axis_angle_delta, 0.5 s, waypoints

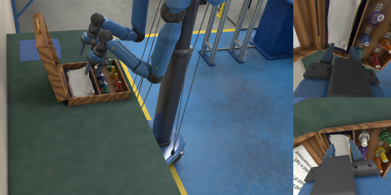R 398 -150 130, 29 -2 -96, -96 3 -29, 50. L 406 41 130, 30 -1 -96, -95 3 -30, 50. Base. Camera 723 1421 1162, -33 -69 -64, -93 34 11

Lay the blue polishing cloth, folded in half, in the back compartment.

right position: 0.0 -0.2 -0.1; rotation: 0.99 0.12 0.07 0.2
left position: 0.0 -0.2 0.0; rotation: 0.99 0.09 0.04 0.2
base: 0.3 -10.2 0.1
